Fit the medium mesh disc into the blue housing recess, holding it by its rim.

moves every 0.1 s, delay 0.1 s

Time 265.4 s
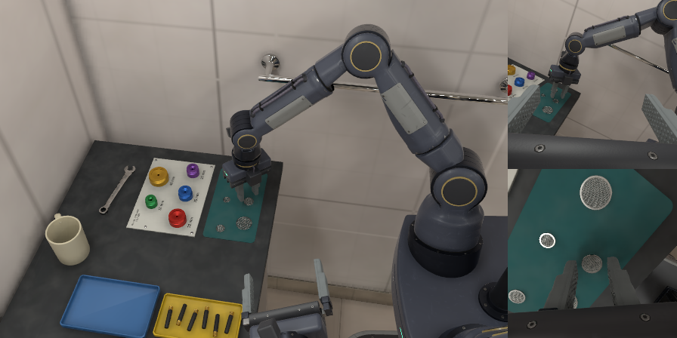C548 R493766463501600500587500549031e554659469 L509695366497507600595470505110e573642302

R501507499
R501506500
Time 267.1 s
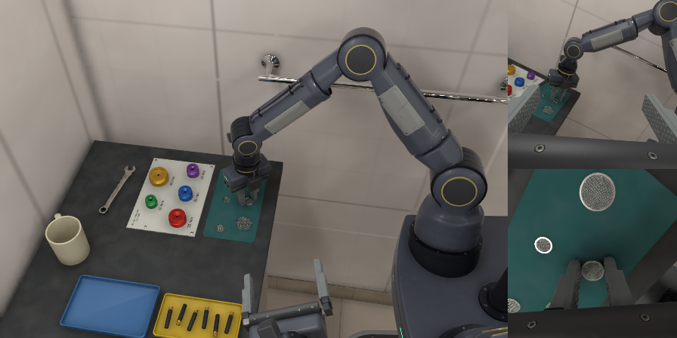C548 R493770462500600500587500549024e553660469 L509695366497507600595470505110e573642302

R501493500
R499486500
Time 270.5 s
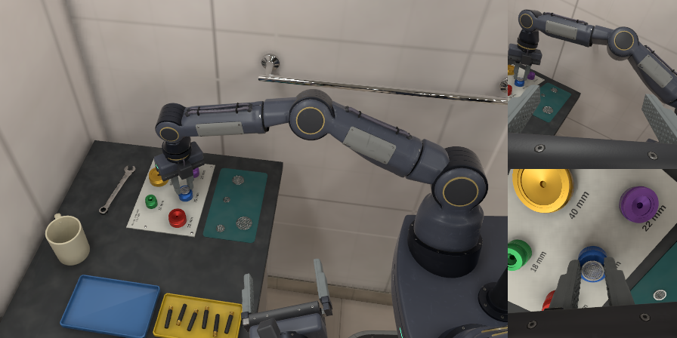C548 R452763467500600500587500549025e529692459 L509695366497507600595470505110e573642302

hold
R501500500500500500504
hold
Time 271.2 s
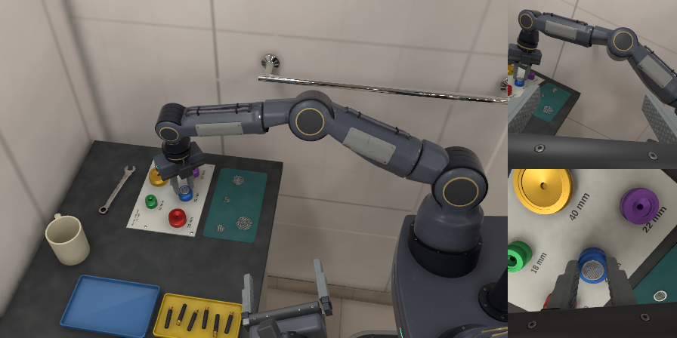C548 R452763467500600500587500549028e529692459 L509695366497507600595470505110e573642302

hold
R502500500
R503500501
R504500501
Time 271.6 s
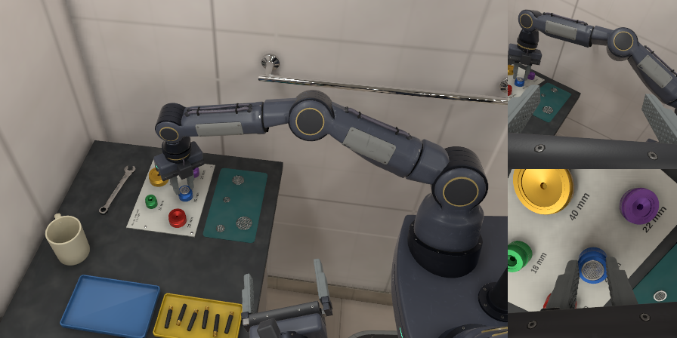C548 R452763467500600500587500549028e529692459 L509695366497507600595470505110e573642302

R504500501
R503500501
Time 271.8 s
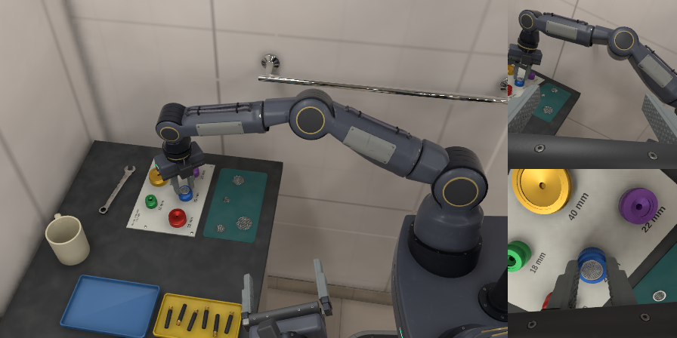C548 R452763467500600500587500549028e529691459 L509695366497507600595470505110e573642302

hold
R500499500
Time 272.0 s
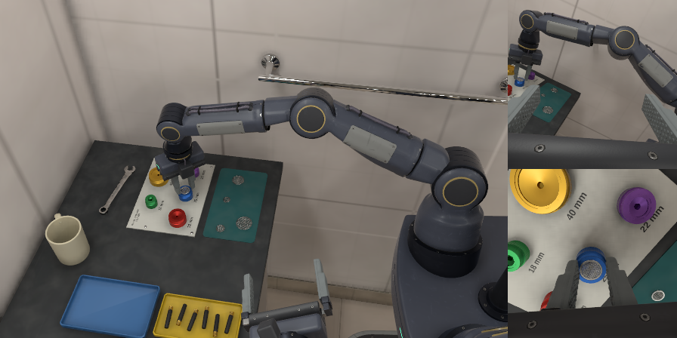C548 R452764467500600500587500549028e530691459 L509695366497507600595470505110e573642302

R499499499
hold
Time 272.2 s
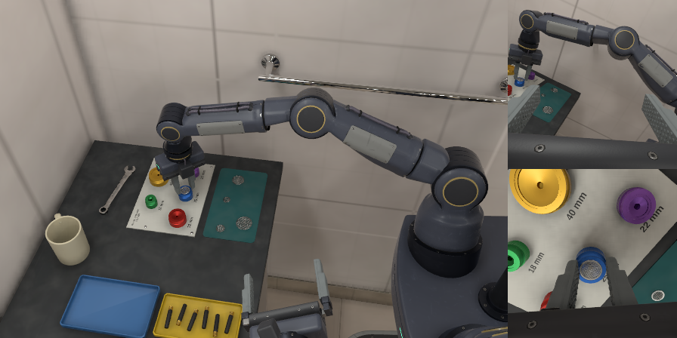C548 R452763467500600500587500549029e529691459 L509695366497507600595470505110e573642302

hold
hold
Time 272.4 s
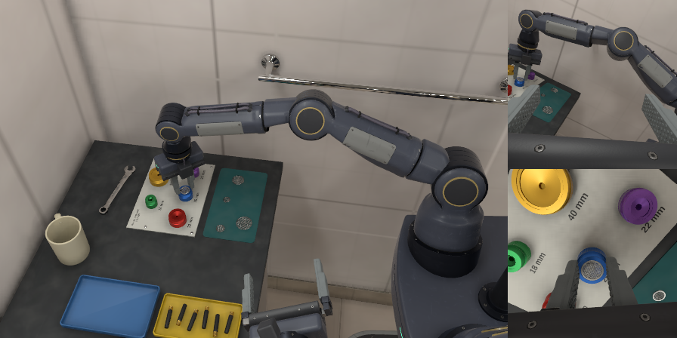C548 R452763467500600500587500549028e529692459 L509695366497507600595470505110e573642302

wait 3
R502498499
hold
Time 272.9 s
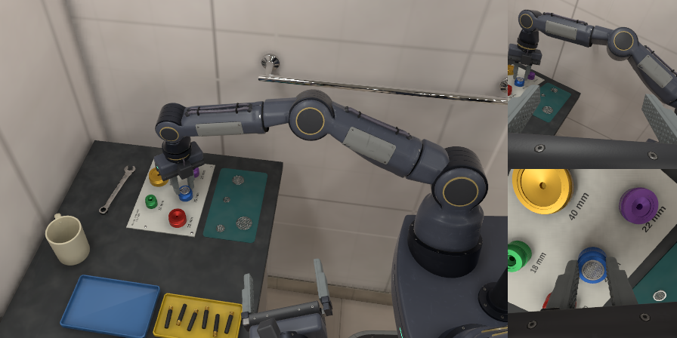C548 R452763467500600500587500549029e529692459 L509695366497507600595470505110e573642302

hold
hold
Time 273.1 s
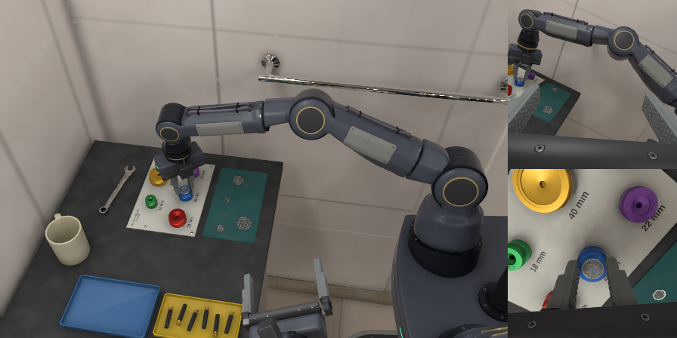C548 R452763467500600500587500549029e529691459 L509695366497507600595470505110e573642302

R500491500501500503513
R500483500502500507539
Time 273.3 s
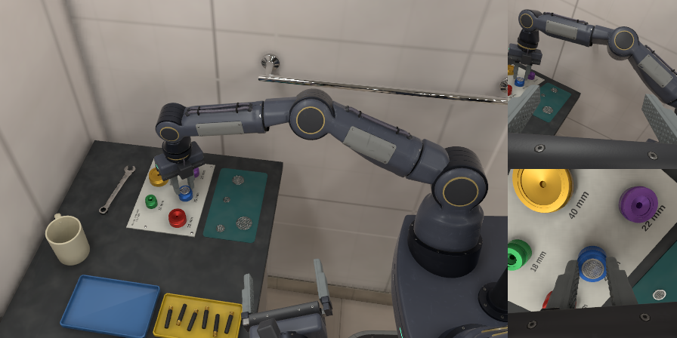C548 R452763467500600500587500549029e529691459 L509695366497507600595470505110e573642302

R501475500503500514500
R502472500504500519500
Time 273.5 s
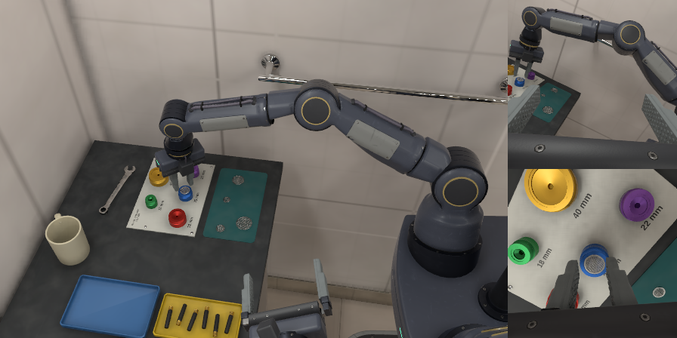C548 R452759467493600502587505549029e532686460 L509695366497507600595470505110e573642302

R503468500505500524540
R507466499505500527540
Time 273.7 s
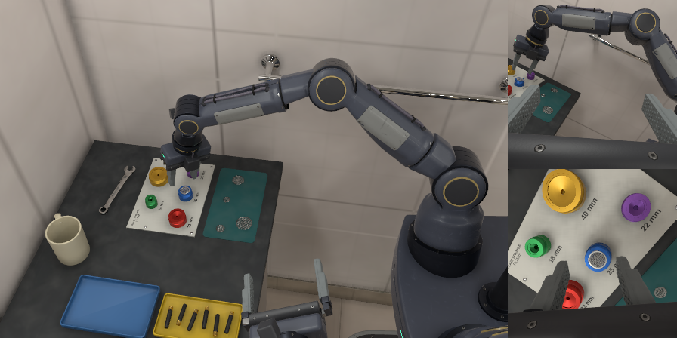C548 R452752467477597506585517550057e538674462 L510695366497507600595470505110e573642302

R512464497506500529540
R516464497507500530531
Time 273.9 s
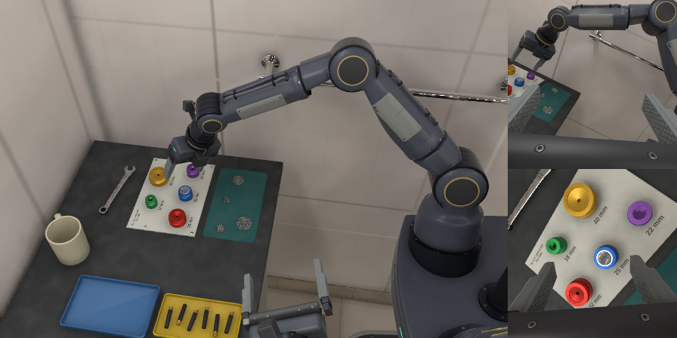C548 R453745467457590510580532550086e547662463 L509695366497507600595470505110e573642302

R517469495506499526500e534464478
R514480495503499518500
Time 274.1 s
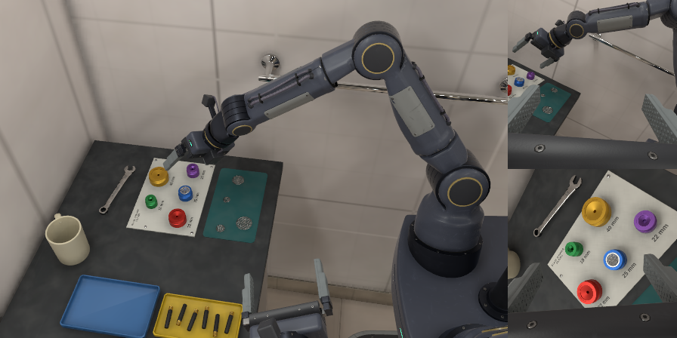C548 R457737466439578515571546553110e557652460 L510695366497507600595470505110e573642302

R509491496501500511500
R507493497501500509500
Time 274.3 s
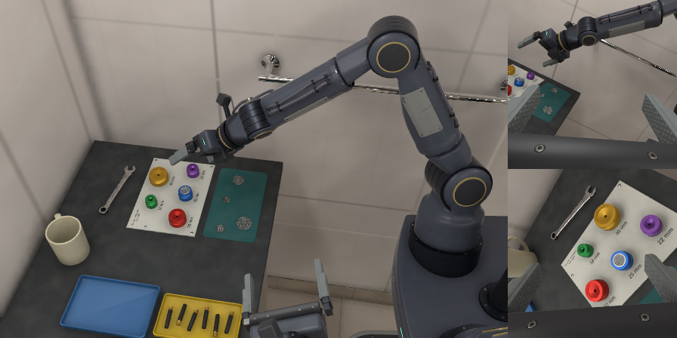C548 R460734465430570515565553554110e563646454 L510695366497507600595470505110e573642302

R506492499501500506500
R504493501501500503500
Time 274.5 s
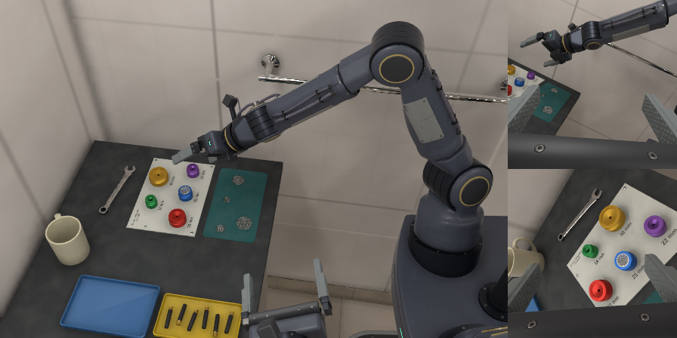C548 R461733464426565516562557555110e563644445 L509695366497507600595470505110e573642302

hold
hold
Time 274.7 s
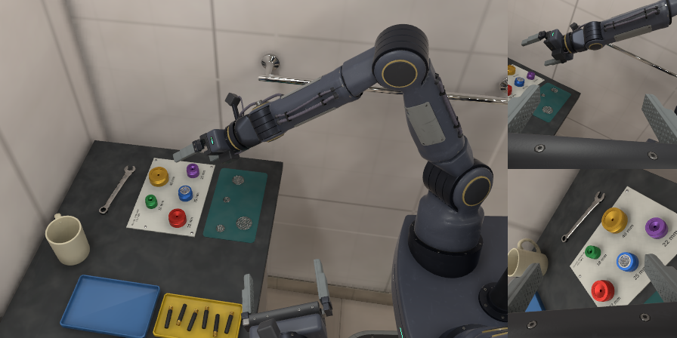C548 R461732465425564516561557555110e563643442 L509695366497507600595470505110e573642302

hold
hold
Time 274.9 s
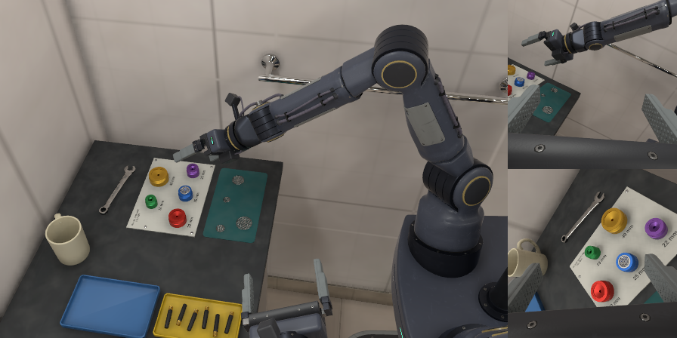C548 R461732465425564516561557555110e563643441 L509695366497507600595470505110e573642302

hold
hold
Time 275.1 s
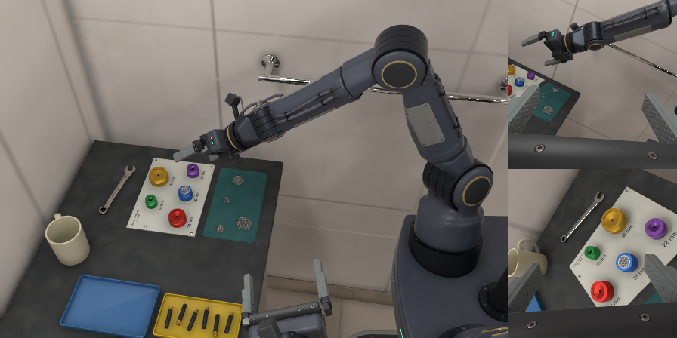C548 R461732465425564516561557555110e563643441 L509695366497507600595470505110e573642302

hold
hold
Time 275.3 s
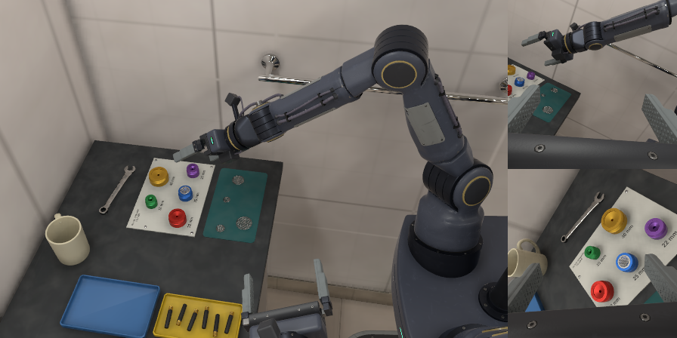C548 R461732465425564516561557555110e563643441 L509695366497507600595470505110e573642302

hold
hold
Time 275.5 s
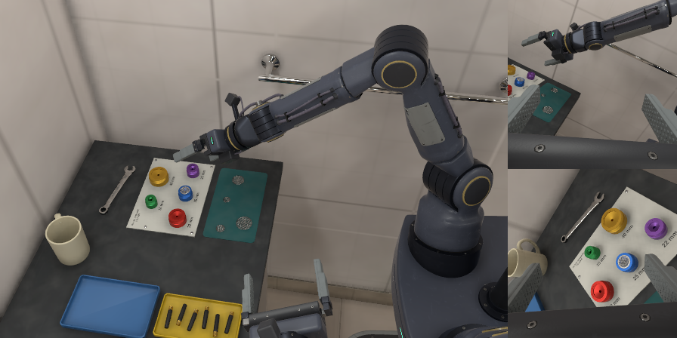C548 R461732465425564516561557555110e563643441 L509695366497507600595470505110e573642302

done
